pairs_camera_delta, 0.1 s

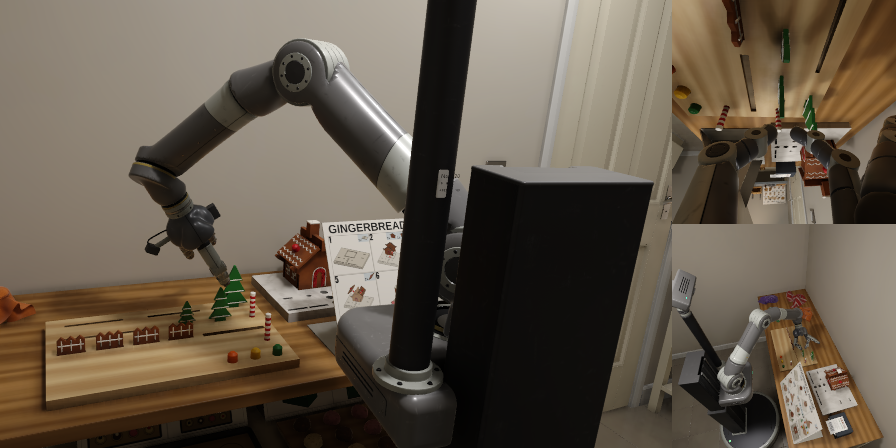R -259 109 1273, 34 78 53, -48 -34 81, 16, tips 0 -21 176, 30 125 157, 0 19 178, -30 125 157. Base. Camera 594, 7 -96 -26

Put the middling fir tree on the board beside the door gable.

position x=-1 y=+3 z=-1 rotation rx=-0.1 ry=+0.1 rz=+0.2 grip=+1 thumb thumb_x=+0 thumb_y=+0 thumb_z=+0 index index_x=+0 index_y=-1 index_z=+0 middle middle_x=+0 middle_y=+0 middle_z=+0 ring ring_x=+0 ring_y=-1 ring_z=-1 | base forward=+0 left=+0 turn_left=+0.0
